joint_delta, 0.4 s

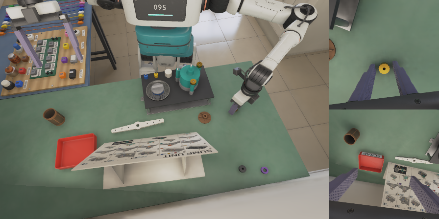R joints 151 75 -112 117 -72 91 -154, 418 -320 1124, 46 14 -88, -30 95 0, 128. L joints 80 75 -89 112 -95 83 -98, 399 370 815, 0 0 -100, -71 71 -1, 42. Torso joints 303. Base. Camera 800 94 1572, -44 -7 -90, -9 100 -3

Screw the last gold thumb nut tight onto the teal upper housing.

L501500500500500501500470 B500500500
